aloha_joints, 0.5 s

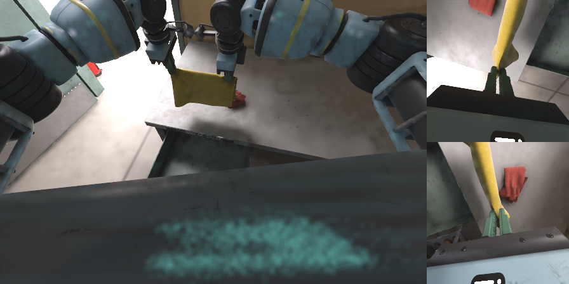R joints 105 21 -87 81 75 -91 -10, 578 -107 1016, 21 -9 -97, 92 -33 22, 8. L joints 103 12 -82 57 78 -83 -65, 645 79 1013, 19 -7 -98, -92 33 -20, 8. Torso joints 476. Base. Camera 131 -8 1379, 49 -5 -87, -11 -99 0
[1.799, 0.202, -1.428, 0.994, 1.363, -1.456, -1.131, 0.07, 1.835, 0.358, -1.516, 1.415, 1.309, -1.586, -0.176, 0.07, 0.476, 0.000, 0.000, 0.000]

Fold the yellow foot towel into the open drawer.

[1.683, 0.259, -1.449, 1.075, 1.272, -1.324, -1.097, 0.04, 1.727, 0.336, -1.569, 1.416, 1.185, -1.489, -0.126, 0.05, 0.476, 0.000, 0.000, 0.000]
